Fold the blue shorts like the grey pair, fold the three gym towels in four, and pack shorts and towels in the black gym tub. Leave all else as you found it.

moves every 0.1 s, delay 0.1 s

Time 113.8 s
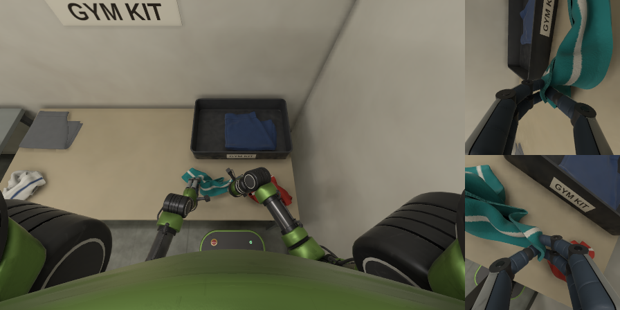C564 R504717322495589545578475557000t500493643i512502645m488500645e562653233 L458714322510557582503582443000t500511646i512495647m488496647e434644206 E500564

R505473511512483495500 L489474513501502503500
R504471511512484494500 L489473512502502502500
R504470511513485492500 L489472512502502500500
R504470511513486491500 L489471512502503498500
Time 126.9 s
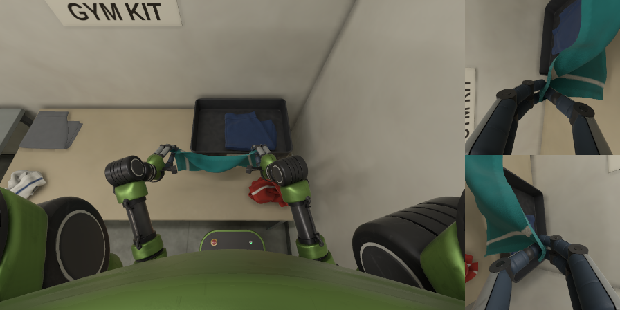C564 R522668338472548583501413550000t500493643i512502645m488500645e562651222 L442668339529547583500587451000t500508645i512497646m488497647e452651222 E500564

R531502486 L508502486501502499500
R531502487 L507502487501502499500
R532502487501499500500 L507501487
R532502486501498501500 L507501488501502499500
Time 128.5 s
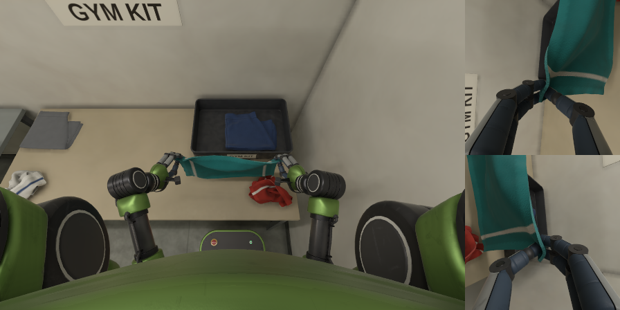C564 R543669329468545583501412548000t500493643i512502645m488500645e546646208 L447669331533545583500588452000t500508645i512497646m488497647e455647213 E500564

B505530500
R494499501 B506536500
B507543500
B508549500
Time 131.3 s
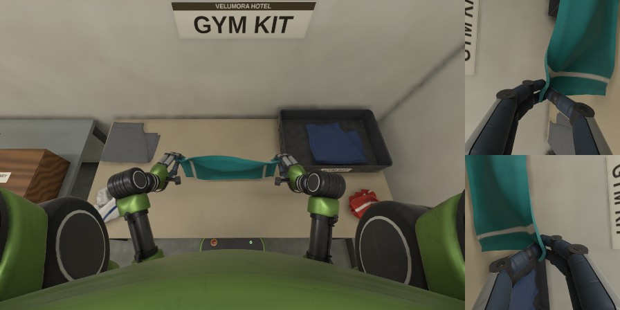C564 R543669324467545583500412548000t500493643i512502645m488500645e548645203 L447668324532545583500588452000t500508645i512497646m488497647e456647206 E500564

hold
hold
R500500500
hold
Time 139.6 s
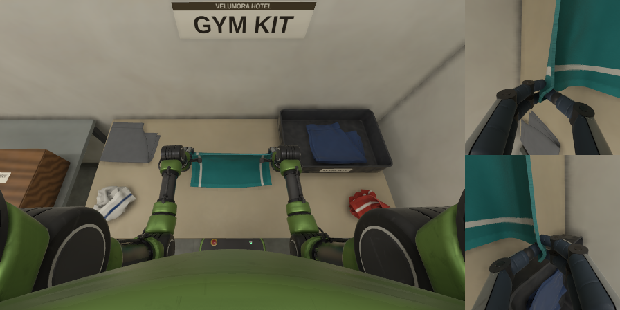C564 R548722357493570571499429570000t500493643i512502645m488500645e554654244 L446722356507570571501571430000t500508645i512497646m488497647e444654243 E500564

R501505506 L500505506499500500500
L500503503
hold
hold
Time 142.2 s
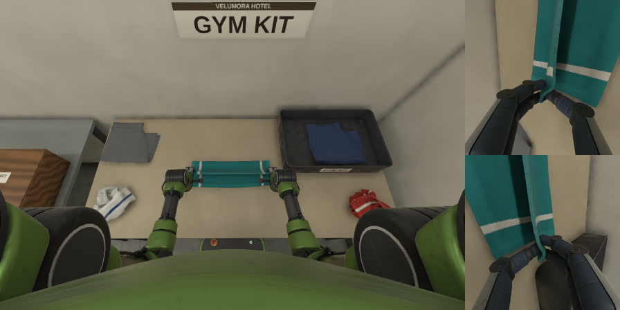C564 R548742338493571571499429571000t500493643i512502645m488500645e555654233 L446742337506571570500571429000t500508645i512497646m488497647e444654232 E500564

R500509478 L500510478
R500508480 L500508480
R500506483 L500506483
R501505487 L500505486
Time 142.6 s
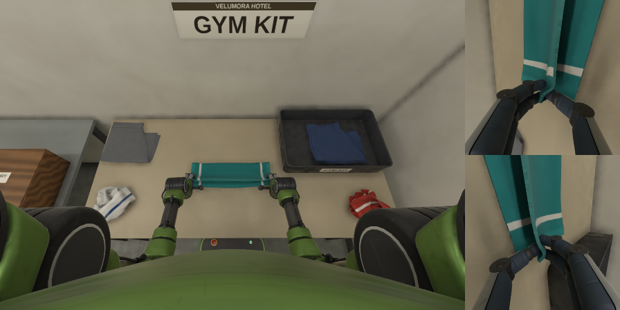C564 R548746331493571570499429571000t500493643i512502645m488500645e555653228 L446746330506571570500571429000t500508645i512497646m488497647e444653227 E500564

R501504490 L500504490
R500502494 L500502494
hold
hold
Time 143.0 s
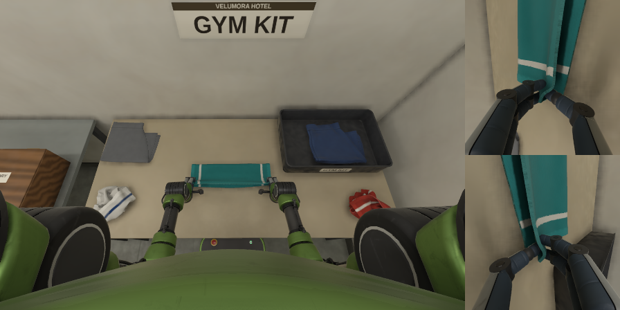C564 R548748327493571570499429571000t500493643i512502645m488500645e555653226 L446748327506571571500571429000t500508645i512497646m488497647e444653225 E500564

hold
Rt500526484m500480488 Li500522487m500526485
Rt500517490i500488492m500488492 Lt500479487i500514492m500516490
Rt500500499i500505499m500506499 Lt500498496i500497498m500498497
Rt500487502i500516501m500518501 Lt500511500i500485501m500485500
Rt500484503i500518502m500521502 Lt500514501i500482501m500483500
Rt500484503i500515501m500519501 Lt500515502i500482502m500483501
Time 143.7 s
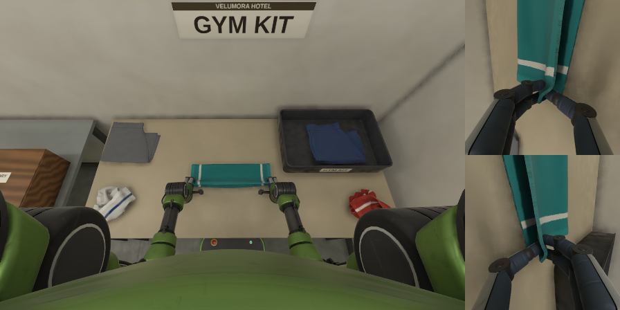C564 R548748327493571570499429571000t500491643i512509645m488506645e555653226 L446748326506571570500571429000t500510643i512494645m488493646e444653225 E500564

R500499499500500501500t500493501i500507501m500508501 Lt500506501i500492501m500492500
Rt500499500i500501500m500501500 Li500498500m500498500
hold
R500500499m500498500 Lt500499500i500502500
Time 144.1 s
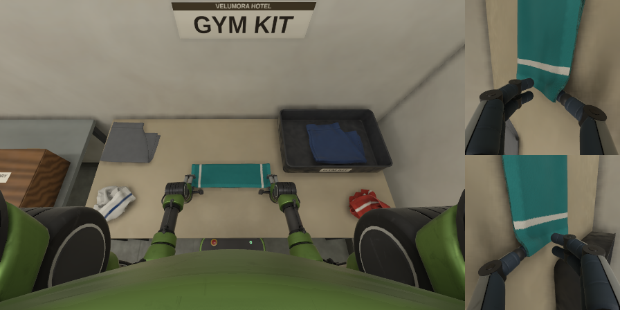C564 R548748327492571570500429571027t500477645i512521647m488522646e555653225 L446748326506571570500571429026t500522645i512478647m488479646e444653225 E500564

hold
hold
R502499495 L498499494
R503499490 L497499489501501500500
R505498483 L496498482
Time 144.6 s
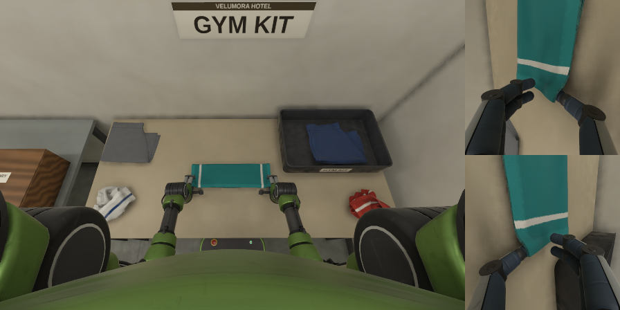C564 R548748326492571570500429571024t500479645i512520647m488520646e555653225 L445748326506571570500570429024t500521645i512480646m488480646e444653225 E500564

R506496479500500499500 L495496480
R507494479 L495493479499500500500
R506491480498500499500 L494491480498500500500
R505486482497500500500 L495486482497500500500
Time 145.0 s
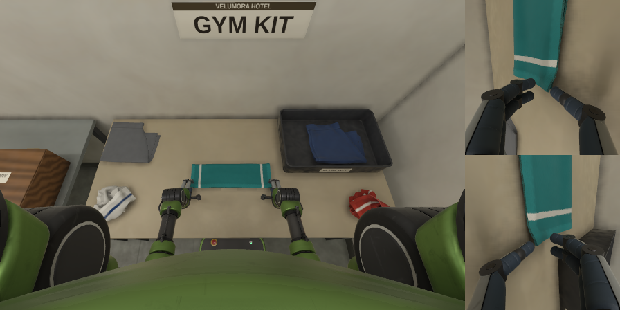C564 R550747321493571570499430571024t500479645i512520647m488520646e554652220 L444747320507570571500571429024t500521645i512480646m488480646e446652219 E500564

R504482484497500500500 L496483484497500500500
R503481488497500500500 L497481488497500500500
R502483491 L497483491498500500500
R501489495 L498489495
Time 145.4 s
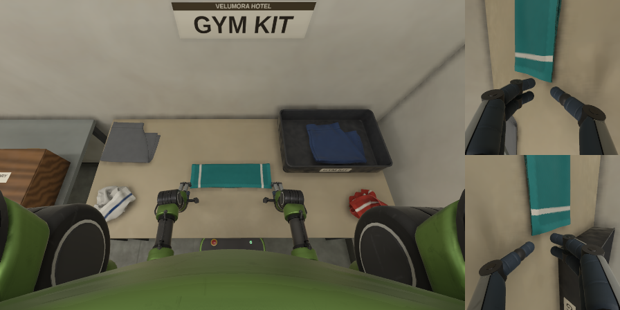C564 R552741315493573567499432574024t500479645i512520647m488520646e554650213 L442741314507573568500568427024t500521645i512480646m488480646e447650213 E500564

R501495497499500500500 L499494498499500500500
hold
hold
L500500500
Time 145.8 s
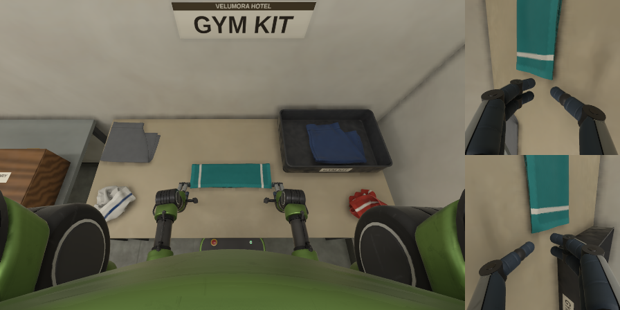C564 R552739314493574567499433574024t500479645i512520647m488520646e553649212 L442739313507574567500567426024t500521645i512480646m488480646e448649212 E500564

R500499500500501500500t500496500i500505500m500505500
R500499502501502501500t500487500i500513500m500513500
R500498504501504501500
R500498506501506502500m500509500
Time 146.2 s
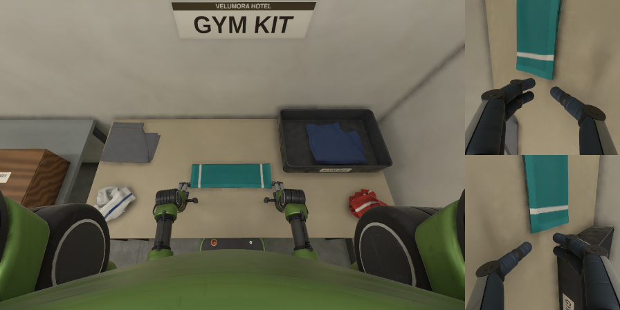C564 R552739314493574567501433574038t500471645i512527647m488527646e553649212 L442739313507574567500567426024t500521645i512480646m488480646e448649211 E500564

R500497508501508502500
R500496510501510503500
R499495511501512503500
R499495511500513503500
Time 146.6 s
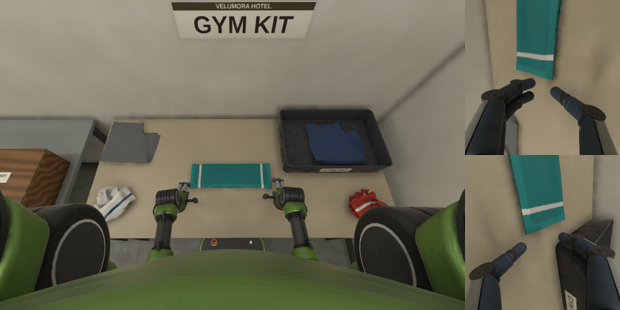C564 R552738317498573568510432573050t500466645i512533647m488533646e554650213 L442739313507574567500567426024t500521645i512480646m488480646e448649211 E500564

R498495511500514504500
R498495512500515505500
R497495513501517506500
R496495513500518506500
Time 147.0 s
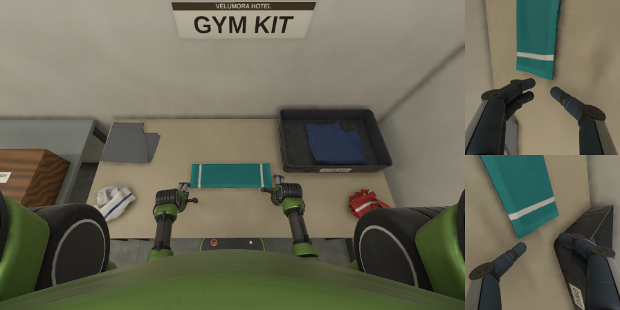C564 R552736321505573568523433571050t500466645i512533647m488533646e555651216 L442739313507574567500567426024t500521645i512480646m488480646e448649211 E500564

R494496513500518506500
R493496513499519507500
R492496513499519508500
R490497511498519508500
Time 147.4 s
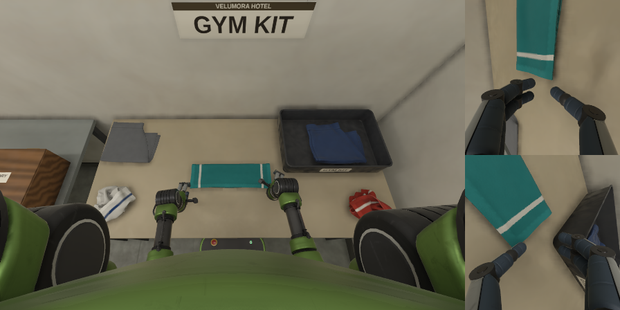C564 R550735326516574565545436562050t500466645i512533647m488533646e556652220 L442739313507574567500567426024t500521645i512480646m488480646e448649211 E500564

R489497510498518508500
R487498509497517508500
R486498508497517508500
R485499507497516508500
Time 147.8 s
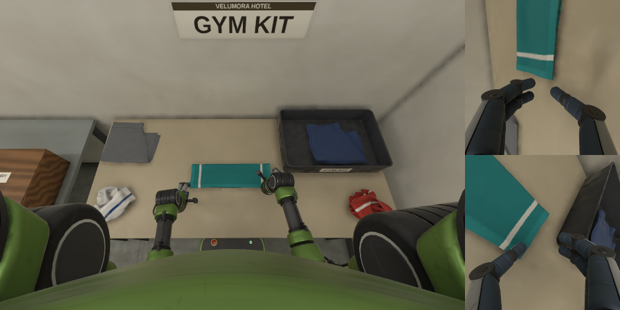C564 R546734329522578559563443552050t500466645i512533647m488533646e557653224 L442739313507574567500567426024t500521645i512480646m488480646e448649211 E500564

R484500506496515508500
R483500506496514508500
R483500505495514508500
R482500504495513508500
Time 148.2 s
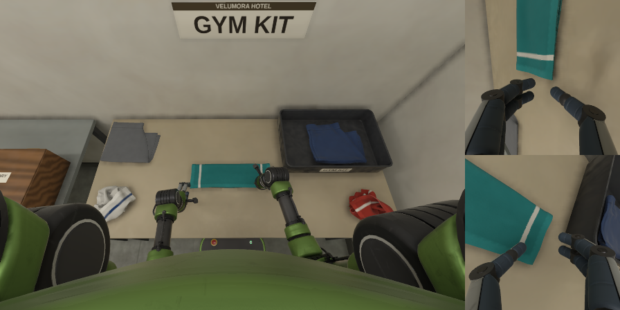C564 R541734332525583551577451542050t500466645i512533647m488533646e557653229 L442739313507574567500567426024t500521645i512480646m488480646e448649211 E500564

R482500504495512507500
R482501503495511507500
R481501503495511507500
R481501502495510507500
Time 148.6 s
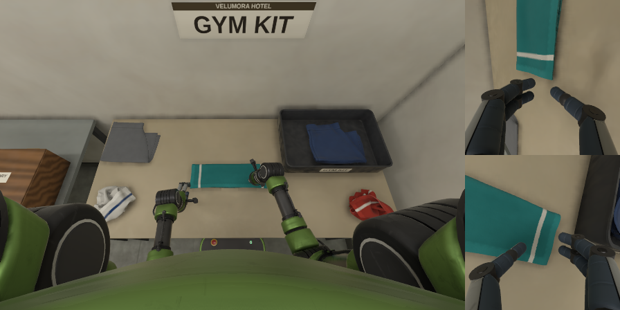C564 R535734333525587543585459534050t500466645i512533647m488533646e556654234 L442739313507574567500567426024t500521645i512480646m488480646e448649211 E500564

R480501502495509507500
R480502501495509506500
R482501501495508506500
R487500501
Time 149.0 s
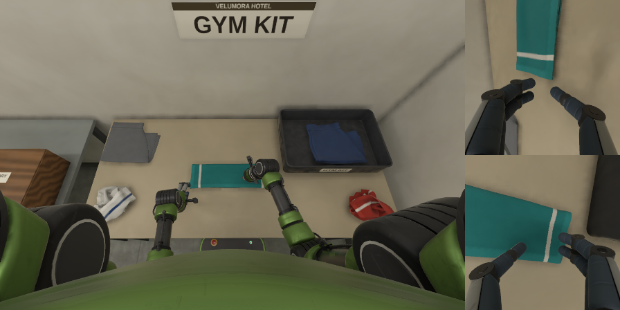C564 R528735333522592534592469524050t500466645i512533647m488533646e555654239 L442739313507574567500567426024t500521645i512480646m488480646e448649211 E500564

hold
R498500500499501501500
hold
hold
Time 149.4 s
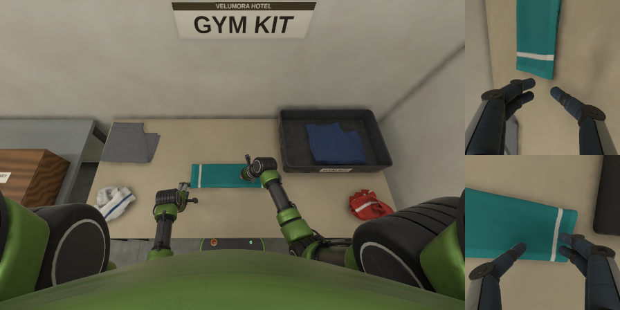C564 R525736334520593530594472522050t500466645i512533647m488533646e555654241 L442739313507574567500567426024t500521645i512480646m488480646e448649211 E500564

R494500499499502502500
R487501499497504504500
R482501499496506505500
R481501500495506505500
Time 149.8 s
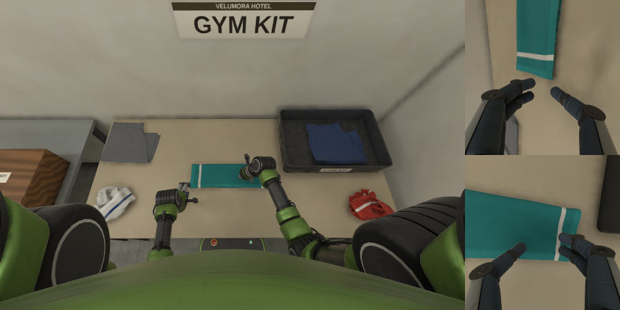C564 R523736334519594528595475520050t500466645i512533647m488533646e554654242 L442739313507574567500567426024t500521645i512480646m488480646e448649211 E500564

R481501500495506505500
R481501501495505505500
R482502501494505505500
R482502501495505505500
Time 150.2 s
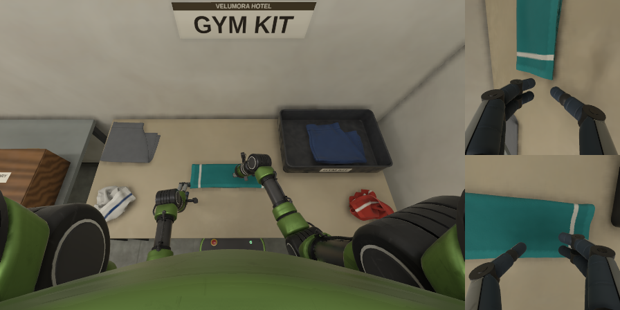C564 R516737334515597521597482514050t500466645i512533647m488533646e553654246 L442739313507574567500567426024t500521645i512480646m488480646e448649211 E500564

R483502502495505505500
R483501501495504504500
R484501502495504504500
R484501501495504504500
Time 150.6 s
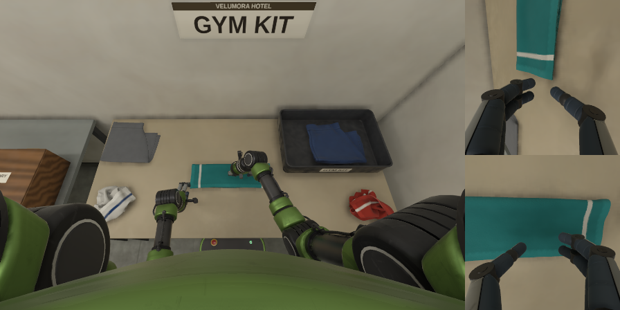C564 R511737334511598515599487510050t500466645i512533647m488533646e551654251 L442739313507574567500567426024t500521645i512480646m488480646e448649211 E500564

R485502502496504504500
R485502502496503504500
R486502502496503504500
R487501503496503504500
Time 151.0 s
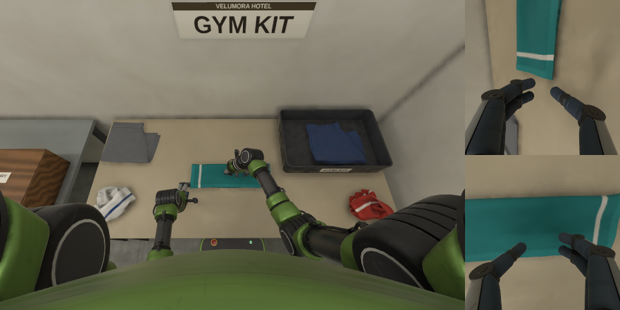C564 R505738335507599508600492506050t500466645i512533647m488533646e549653255 L442739313507574567500567426024t500521645i512480646m488480646e448649211 E500564

R488502503496503504500
R488502503497502504500
R489502503497502503500
R490502503497502503500
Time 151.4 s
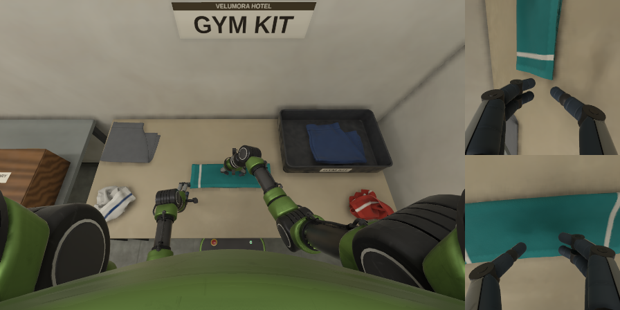C564 R500739336503600503600497503050t500466645i512533647m488533646e547652260 L442739313507574567500567426024t500521645i512480646m488480646e448649211 E500564

R491502504497502503500
R492504503497502503500
R494506503
R497510501
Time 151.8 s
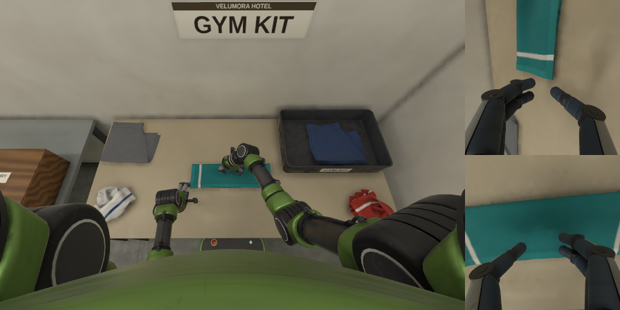C564 R497740338500600500600500501050t500466645i512533647m488533646e545651264 L442739313507574567500567426024t500521645i512480646m488480646e448649211 E500564

R499513499
R501514499
R501514499
R502513498
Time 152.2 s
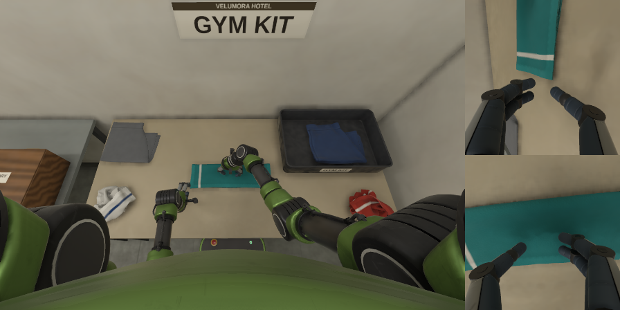C564 R496745338499600499600501500050t500466645i512533647m488533646e544651267 L442739313507574567500567426024t500521645i512480646m488480646e448649211 E500564

R502512498501500499500
R502510498
R501508498
R501506499
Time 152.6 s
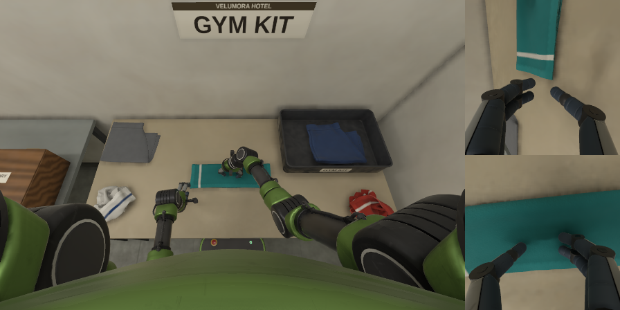C564 R497749337500600500600500500050t500466645i512533647m488533646e543650268 L442739313507574567500567426024t500521645i512480646m488480646e448649211 E500564

R501503499
hold
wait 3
R500502499
R500504499
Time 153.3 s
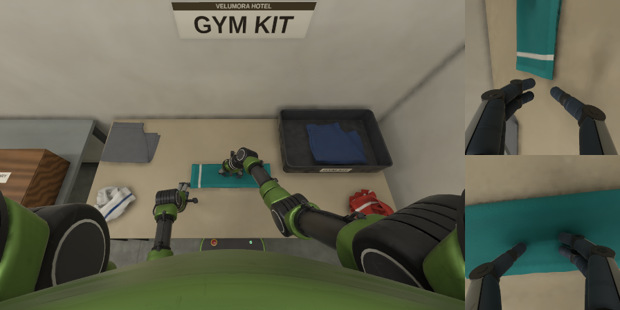C564 R497750337500600500600500501050t500466645i512533647m488533646e543650269 L442739313507574567500567426024t500521645i512480646m488480646e448649211 E500564

R500505499
R500506499
hold
hold
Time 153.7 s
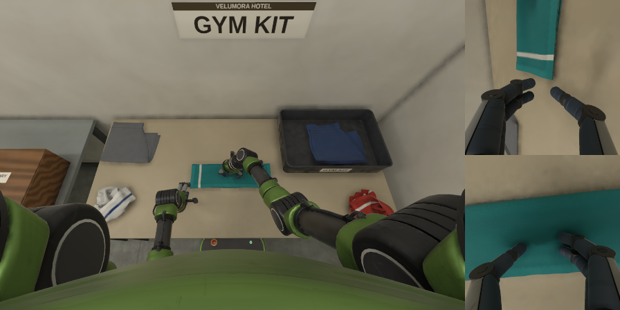C564 R497751337500600500600500500050t500466645i512533646m488533646e543649270 L442739313507574567500567426024t500521645i512480646m488480646e448649211 E500564

hold
Rt500504501i500496501m500497501
R500503498m500496500
R501502498t500505500i500495500
R501502498t500505500i500495500m500495500
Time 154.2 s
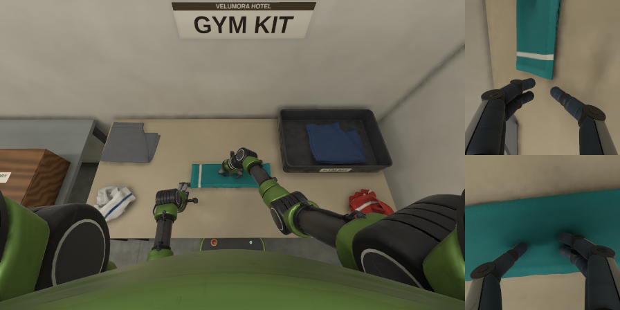C564 R497751338500600500600500500049t500467645i512533647m488533646e542649271 L442739313507574567500567426024t500521645i512480646m488480646e448649212 E500564

Rt500506500i500495500
Ri500495500m500496500
Rt500505500i500495500m500496500
R501501498t500506500i500495500m500496500
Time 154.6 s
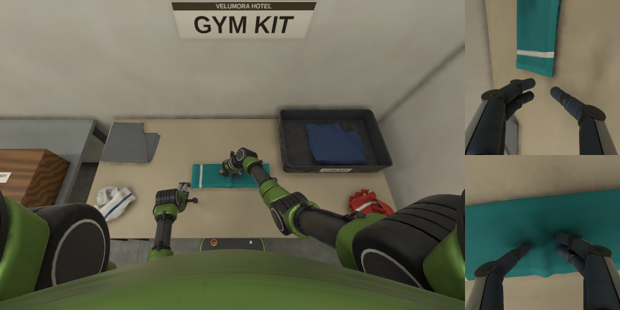C564 R497751338500600500600500500039t500473646i512528647m488528646e543649270 L442739313507574567500567426024t500521645i512480646m488480646e448649211 E500564

Rt500506500i500495500m500496500
Rt500506500i500495500m500496500
R500502499t500506500i500495500m500496501
Rt500506500i500495500m500496501
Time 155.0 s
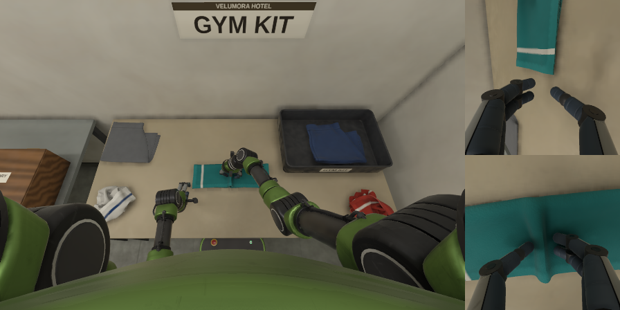C564 R497751338500600500600500500029t500478646i512524647m488524646e543649270 L442739313507574567500567426024t500521645i512480646m488480646e448649211 E500564

Rt500506500i500495500m500496500
Rt500506500i500495500m500495500
Rt500506500i500495500m500495500
Rt500506500i500495500m500495500
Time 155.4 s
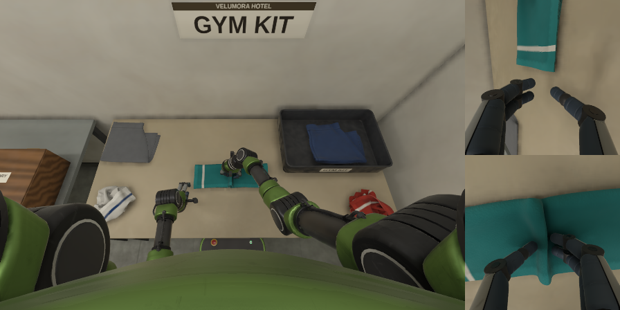C564 R496751338500600500600500500019t500484646i512520647m488521647e543649271 L442739313507574567500567426024t500521645i512480646m488480646e448649211 E500564

Rt500506500i500495500m500495500
R501502498t500507499i500494500m500495500
Rt500502499i500494500m500494500
R501502498i500493499
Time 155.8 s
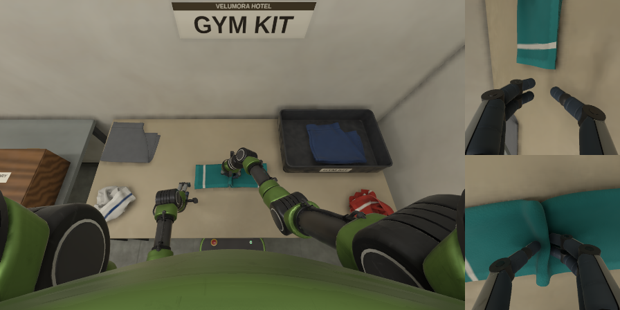C564 R496751338500600500600500500011t500489646i512517647m488517647e543649270 L442739313507574567500567426024t500521645i512480646m488480646e448649211 E500564

Ri500493499m500494499
Ri500493499m500493499
R501501498i500496499
Ri500498499m500494499
R500502498m500493499
Rt500502499i500498499m500498499
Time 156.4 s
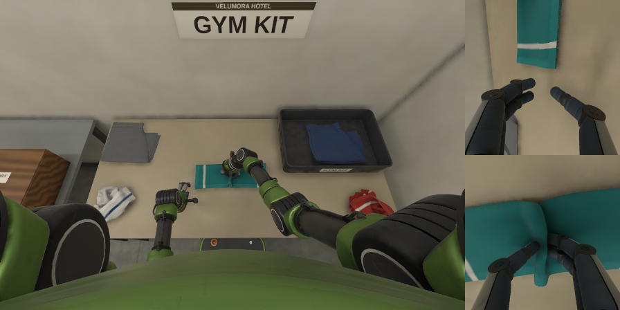C564 R497751338500600500600500500008t500487646i512513647m488512647e543649270 L442739313507574567500567426024t500521645i512480646m488480646e448649211 E500564

Rt500513494i500489496m500490496
Rt500524487i500480491m500481491
Rt500532480i500473487m500474486
Ri500475487
R501501499t500530481
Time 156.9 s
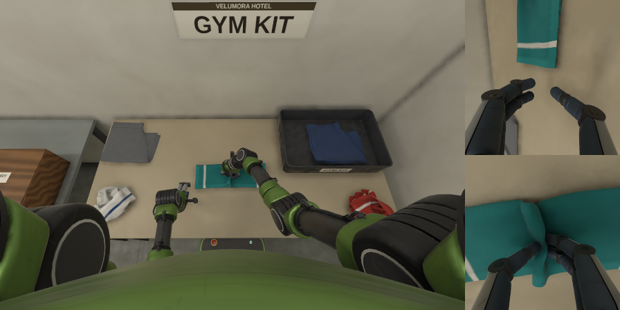C564 R496751337500600500600500500003t500490645i512511646m488509646e543649270 L442739313507574567500567426024t500521645i512480646m488480646e448649211 E500564

R501502499m500476488
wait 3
R501497499
R501491499
R501482499
R501474499
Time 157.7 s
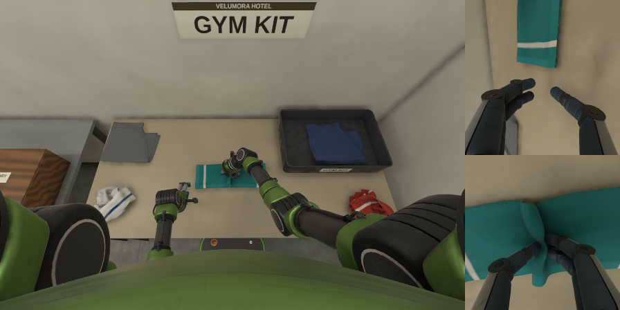C564 R497750337500600500600500501003t500490645i512511646m488509646e543650269 L442739313507574567500567426024t500521645i512480646m488480646e448649211 E500564

R501466499
R501461499
R501458499
R501457499
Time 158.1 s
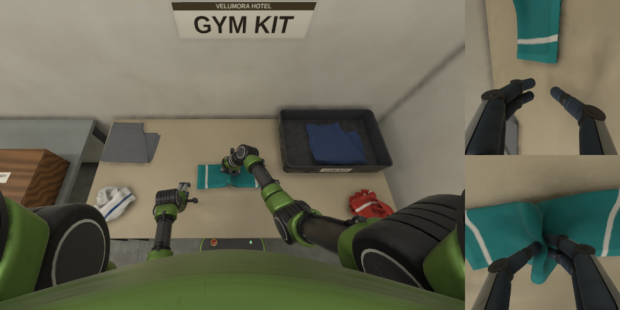C564 R497740337500600500600500501002t500490644i512510646m488509646e545651263 L442739313507574567500567426024t500521645i512480646m488480646e448649211 E500564

R501457500
R501458499
R500457500
R500458500
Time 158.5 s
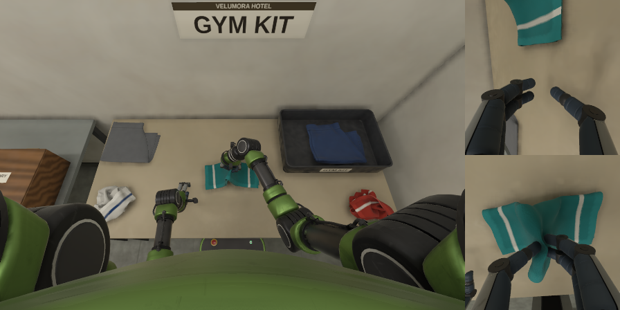C564 R497726337500600500600500501002t500490644i512510646m488509646e547653259 L442739313507574567500567426024t500521645i512480646m488480646e448649211 E500564

R500457501
R500458502500499500500
R501458503501499500500
R501459504503498500500
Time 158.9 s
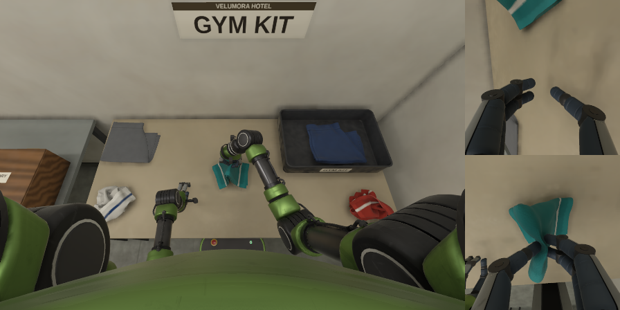C564 R497711338500600500600500501002t500490644i512510646m488509646e548653258 L442739313507574567500567426024t500521645i512480646m488480646e448649211 E500564

R501462505504498500500
R501466505505498500500
R501473505504498500500
R501480504
